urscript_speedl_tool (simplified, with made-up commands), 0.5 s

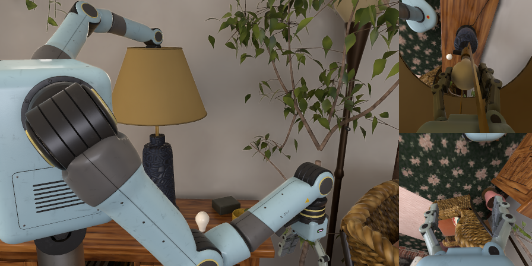R 257 532 708, 0 100 0, -47 0 88, 104. L -180 227 1437, 4 100 0, -10 1 99, 56. Camera 812, 0 27 96, 100 -1 0

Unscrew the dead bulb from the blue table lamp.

right: speedl(in_tool([0.000, 0.000, 0.000, 0.00, 0.00, 0.00]), a=5)
right: rq_move(0)
left: speedl(in_tool([0.001, 0.002, 0.001, -0.04, 0.00, -0.99]), a=5)
left: rq_move(129)
